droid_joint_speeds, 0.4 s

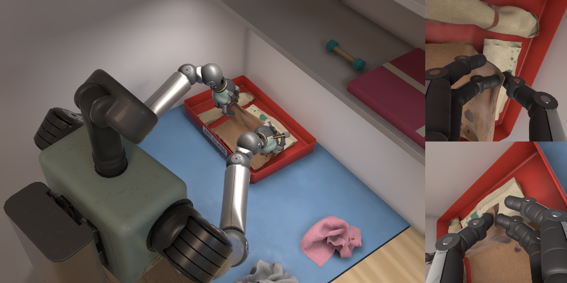R joints 28 -8 -37 74 23 -48 148, 746 58 110, 82 15 -55, -31 -69 -65, 0, tips 0 -12 146, 23 19 146, 0 6 145, -23 20 146. L joints 42 14 -4 67 -51 -71 -131, 769 277 114, 51 -1 -86, 86 -3 51, 0, tips 0 13 146, 23 -21 147, 0 -2 139, -23 -32 147. Torso joints 771. Base. Camera -284 -606 1349, 50 47 -73, 69 -73 1

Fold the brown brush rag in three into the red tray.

[0.05, -0.04, 0.11, -0.06, -0.17, -0.18, -0.04, 1.00, 0.000, 0.000, 0.000, 0.000, 0.000, 0.000, 0.000, 0.000, 0.000, 0.000, 0.000, 0.000, 0.13, -0.04, 0.02, -0.25, -0.04, -0.05, -0.03, 1.00, 0.000, 0.000, 0.000, 0.000, 0.000, 0.000, 0.000, 0.000, 0.000, 0.000, 0.000, 0.000, 0.000, 0.000, 0.000, 0.000]
